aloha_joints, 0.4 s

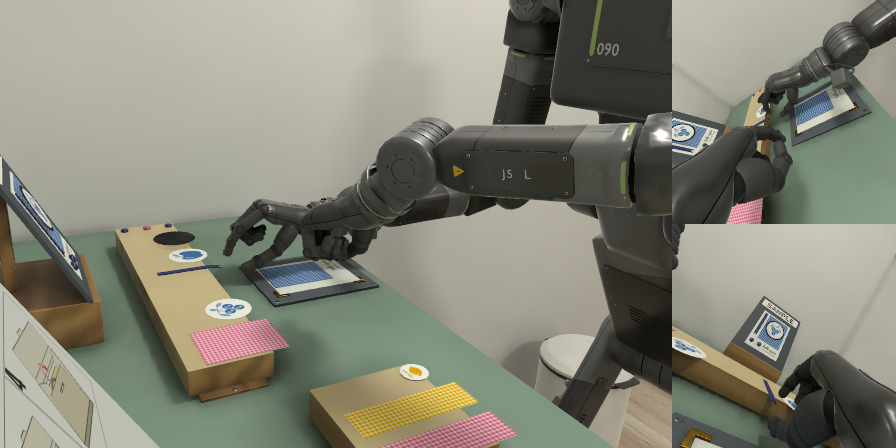R joints -5 9 4 91 -16 -1 30, 520 -294 47, 76 -1 -66, 65 -11 75, 13, tips 15 27 124, 15 66 126, 6 44 74, -10 40 66, -21 39 60. L joints 64 19 -85 82 78 -40 -18, 462 -77 90, 3 -12 -99, -25 96 -12, 0, tips 33 -78 95, 29 -109 121, 5 -41 64, -10 -38 59, -22 -38 55. Torso joints 397. Base. Camera 810 545 402, -46 -83 -32, -88 47 4
[1.109, 0.330, -1.487, 1.434, 1.362, -0.699, -0.314, 0.00, 0.033, -0.078, 0.095, 0.029, -0.109, 0.121, 0.005, -0.041, 0.064, -0.010, -0.038, 0.059, -0.022, -0.038, 0.055, -0.082, 0.151, 0.066, 1.582, -0.286, -0.011, 0.518, 0.13, 0.015, 0.027, 0.124, 0.015, 0.066, 0.126, 0.006, 0.044, 0.074, -0.010, 0.040, 0.066, -0.021, 0.039, 0.060, 0.397, 0.000, 0.000, 0.000]

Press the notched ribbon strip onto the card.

[1.109, 0.330, -1.487, 1.434, 1.362, -0.699, -0.314, 0.00, 0.033, -0.078, 0.095, 0.029, -0.109, 0.122, 0.005, -0.041, 0.064, -0.010, -0.038, 0.059, -0.021, -0.038, 0.055, -0.042, 0.148, 0.063, 1.533, -0.287, -0.001, 0.514, 0.13, 0.015, 0.027, 0.124, 0.015, 0.066, 0.125, 0.006, 0.044, 0.073, -0.010, 0.040, 0.066, -0.022, 0.039, 0.060, 0.397, 0.000, 0.000, 0.000]
